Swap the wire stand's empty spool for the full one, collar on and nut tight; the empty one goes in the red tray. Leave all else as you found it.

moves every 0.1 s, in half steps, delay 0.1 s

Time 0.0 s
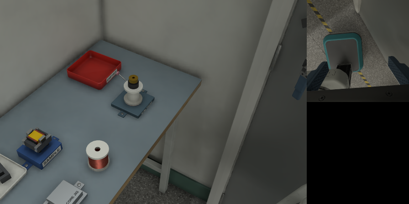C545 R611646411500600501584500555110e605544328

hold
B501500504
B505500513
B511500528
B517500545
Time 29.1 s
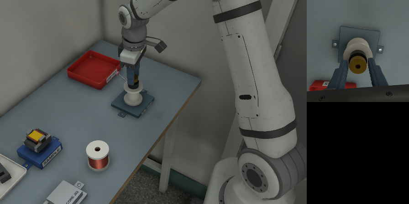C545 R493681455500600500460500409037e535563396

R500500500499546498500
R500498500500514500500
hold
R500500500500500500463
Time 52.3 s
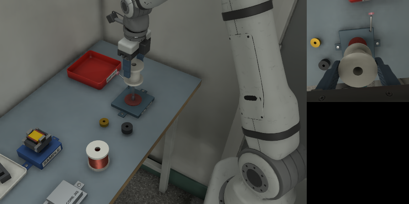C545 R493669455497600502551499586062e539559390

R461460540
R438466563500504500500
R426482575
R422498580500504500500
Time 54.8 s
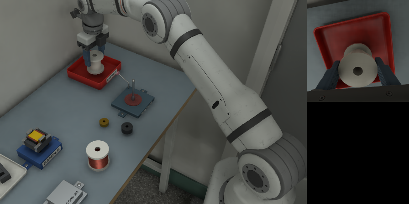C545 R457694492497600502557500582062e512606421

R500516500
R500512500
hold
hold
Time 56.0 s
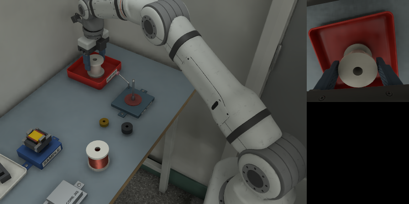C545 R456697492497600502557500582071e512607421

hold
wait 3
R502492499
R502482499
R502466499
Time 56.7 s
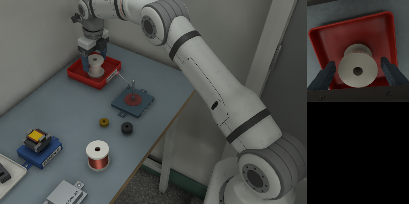C545 R456697492497600502557500582082e512607421

R501452497500500500503
R502426480
R506408456499498498500
R513416420
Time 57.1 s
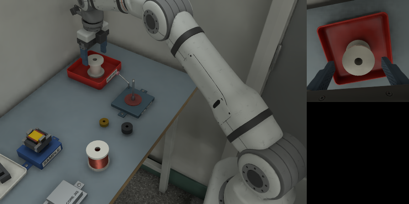C545 R457684489497600502557500582085e514596417

R517442392499498498500
R518468375
R518486370499498498500
R519496369497498499500
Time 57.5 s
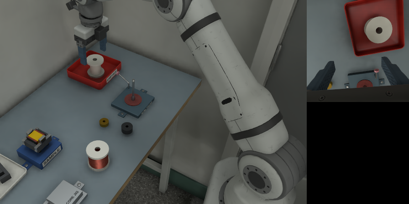C545 R459674470498600502556499583085e518579405

R519500369497498499500
R519500369497498499500
R519500369499496498500
R519500369
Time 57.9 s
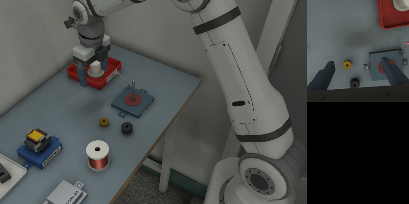C545 R463673443498600501555500584085e523565389

R519500369499498498500
R518502370497498499500
R519506372497498499500
R518522379499498498500
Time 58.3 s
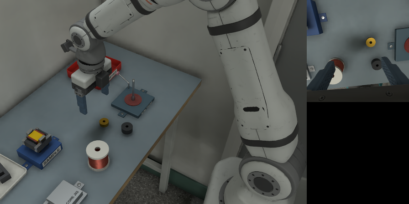C545 R467674415499600501553500585085e529557374

R515538393499498498500
R508552428497498499500
R505552462497498499500
R503534486
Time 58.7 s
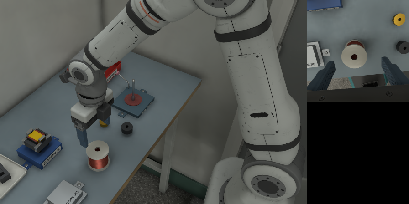C545 R470682392500600501552500585085e527555366

R501512497
hold
hold
hold
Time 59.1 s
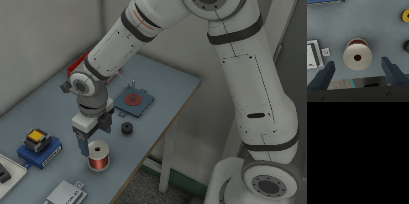C545 R470685392500600500552500586085e526556367

hold
R500522500
R501544497
R501556497
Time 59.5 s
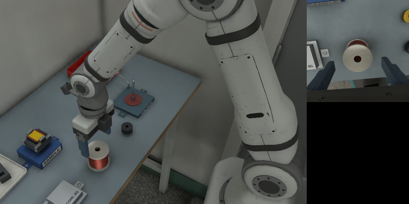C545 R470690391500600500552500586085e523558368

R500550500
R500538500
R500524500
hold
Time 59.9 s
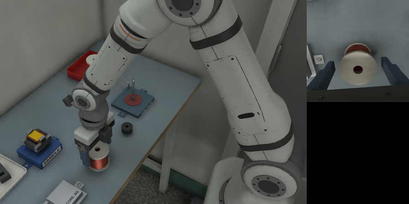C545 R470698391500600500552500586085e517562370

R500502500
hold
R500500500500500500469
hold
hold
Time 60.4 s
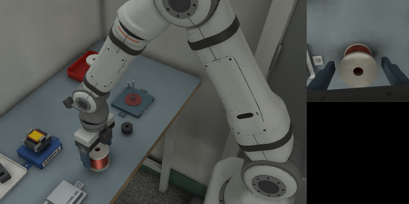C545 R470699391500600500552500586079e517562371

hold
hold
hold
hold
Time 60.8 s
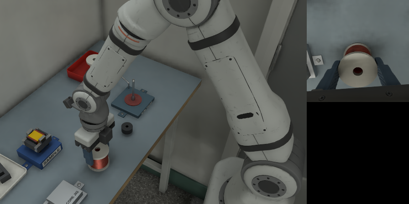C545 R470699391500600500552500586061e517562371

hold
R500480500500500500490
R500460500
R500430500
R502408503
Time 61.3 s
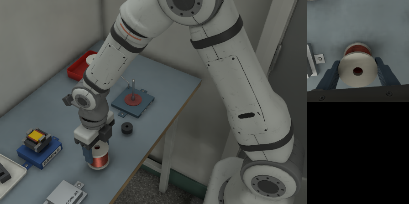C545 R470695391500600500552500586061e520560370

R505394516
R512394532
R521414562
R529438587
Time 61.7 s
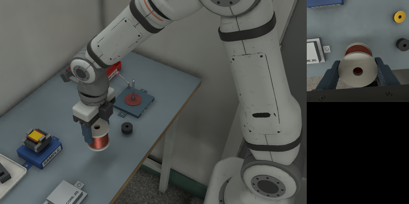C545 R472672396499600500551500586061e536552365

R536464602
R537480608
R538490610
R538496613
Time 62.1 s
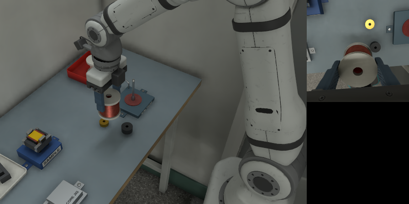C545 R479665417499600500552501586061e539552373

R539500612
R538500610
R538502606
R534504596
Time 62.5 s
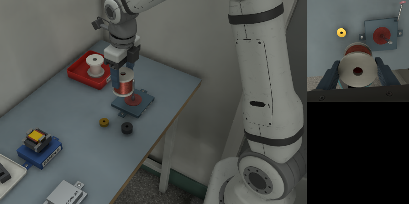C545 R488665440500600500552500586061e539556383

R527514575
R515520549
R507516524
hold
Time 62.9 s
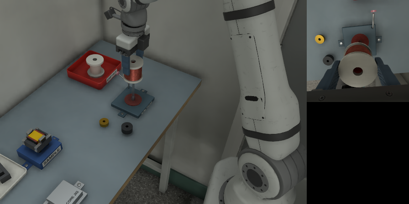C545 R493669454500600500552500586061e539559391

hold
hold
R499502498
R499508498
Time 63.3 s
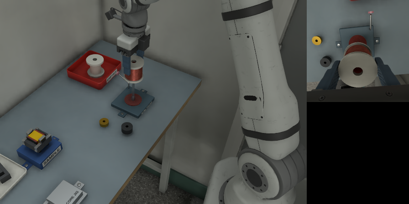C545 R493669455500600500552500586061e539559391

R499528498
R500546500
R500558500
R500560500
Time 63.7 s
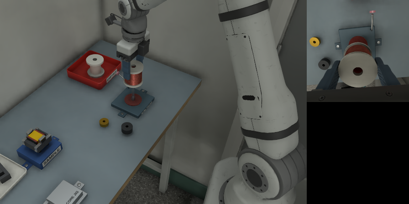C545 R492677455500600500552500586061e536562395

R500560500
R502558499
R502546499
R500532500
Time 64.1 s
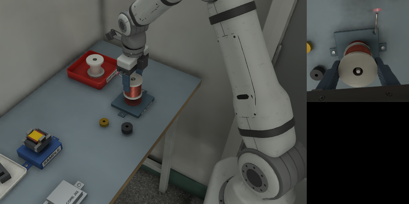C545 R493690455500600500552500586061e532567400

R500520500
R499514498
R501506497
hold
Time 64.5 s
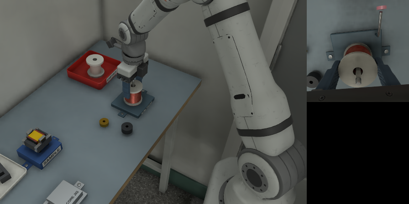C545 R493694455500600500552500586061e531569401

hold
R500498500
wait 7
R500500500500500500519
hold
hold
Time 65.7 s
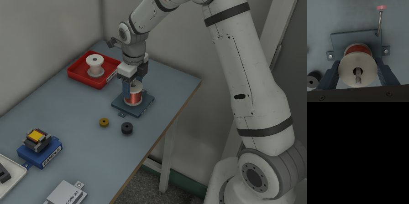C545 R493694455500600500552500586061e531569401

hold
hold
hold
hold
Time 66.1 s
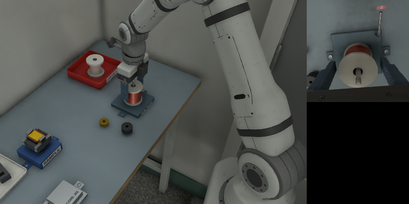C545 R492694455500600500552500586080e531569401

hold
R500484500
R500466500
R502440499
R500424493500500500472
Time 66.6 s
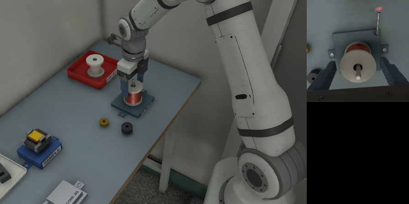C545 R493688455500600500552500586080e533566398

R497424467
R493440434
R491466407
R491492396
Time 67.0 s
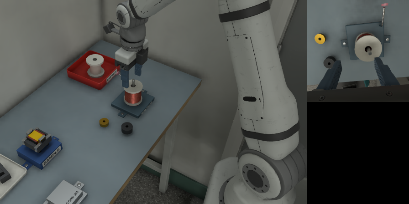C545 R491675443500600501552500586052e538557386

R493524399
R493548411
R494570436
R495580461
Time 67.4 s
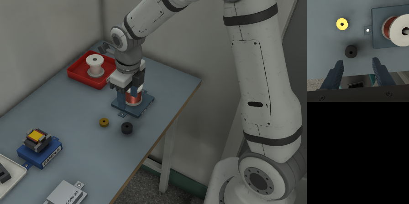C545 R489684424500600501552500586052e535556381

R499574482
R500554493
R501528497
R500510500
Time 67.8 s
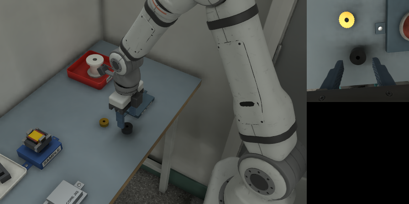C545 R489695422500600500552500586052e529560385

hold
hold
R500516500
R500532500
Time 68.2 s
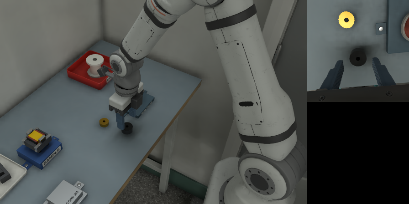C545 R489696422500600500552500586052e529561385

R502538499
R500532500
R500522500
R500516500
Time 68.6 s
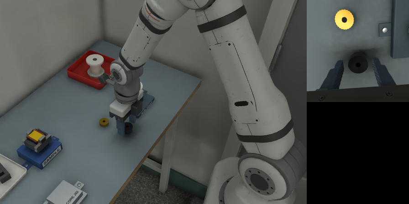C545 R489704422500600500552500586052e525564389

hold
hold
hold
R500500500500500500476
hold
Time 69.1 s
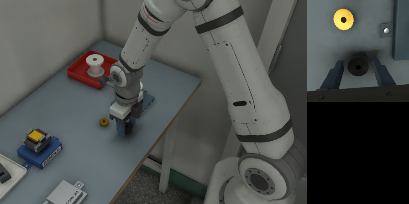C545 R489705422500600500552500586052e524566390

hold
hold
hold
hold
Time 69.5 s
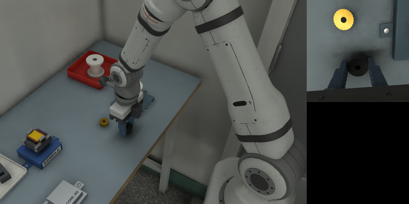C545 R489705422500600500552500586035e524566390

hold
R500498500500500500492
hold
hold
R500500500
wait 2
R500478500
R501454502
R502426503
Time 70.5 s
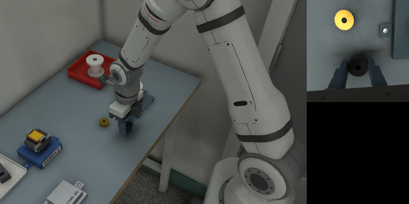C545 R489701422500600500552500586035e526563388

R501408509
R502394522
R504394542
R507416570
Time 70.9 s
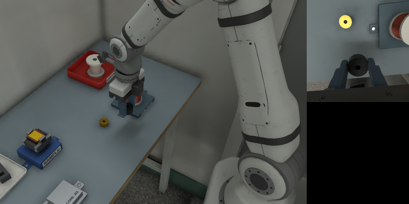C545 R489682425499600500552500586035e534557381

R509446597
R509478609
R510498606
R509516581
